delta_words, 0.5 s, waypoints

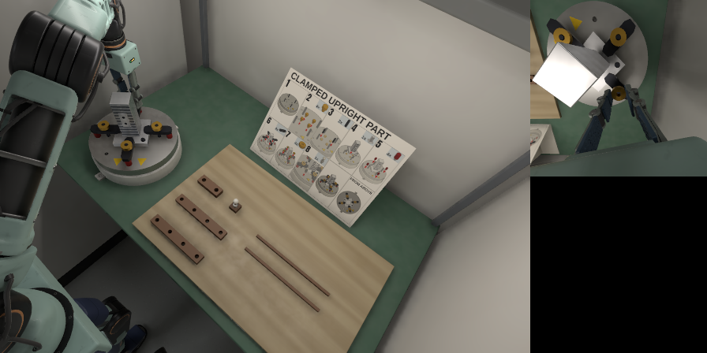R -320 663 682, 0 100 0, -91 0 42, 29. Base. Camera 821, 10 83 55, 99 -12 0

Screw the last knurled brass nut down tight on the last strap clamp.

R left 1 down 7 close 29
